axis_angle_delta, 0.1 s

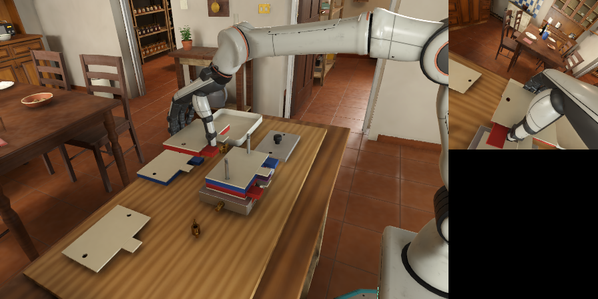R 730 34 173, -1 13 -99, 99 -10 -2, 115, tips 21 -2 179, 30 133 179, 5 136 178, -18 138 173, -40 135 152. Base. Camera 302 627 566, 41 -75 -52, -89 -46 -5

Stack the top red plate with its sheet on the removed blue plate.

position: 4.2 0.0 -2.8; rotation: -0.16 -0.98 -0.08 0.8; gripper: 10.0; thumb: -0.2 3.7 0.1; index: -0.1 -2.1 0.1; middle: 0.0 -1.0 0.0; ring: 0.0 -0.7 0.1; little: 0.0 0.0 0.0
base: 0.0 0.0 0.0
